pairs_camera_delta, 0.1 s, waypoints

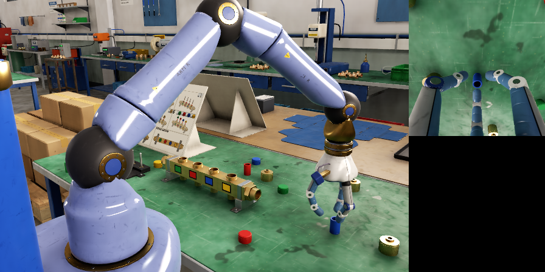R 303 179 862, 2 95 30, -27 -28 92, 38, tips 0 -27 147, 23 13 146, -23 14 146. Base. Camera 506, -3 -95 -30

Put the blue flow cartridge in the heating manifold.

position x=+15 y=-7 z=+18 grip=-1 thumb thumb_x=+0 thumb_y=+0 thumb_z=+0 index index_x=+0 index_y=+0 index_z=+0 middle middle_x=+0 middle_y=+0 middle_z=+0
